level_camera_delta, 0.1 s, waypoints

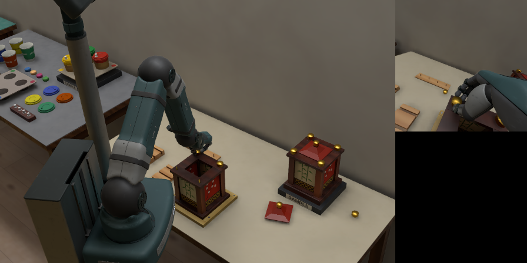R -78 1172 1489, -26 92 31, 75 -1 66, 15, tips 13 33 123, 24 63 124, 5 63 124. Base. Camera 1361, -4 59 81, 100 7 0

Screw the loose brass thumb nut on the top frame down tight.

R500500502499500501501t500498500i500502500m500502500 B500500500
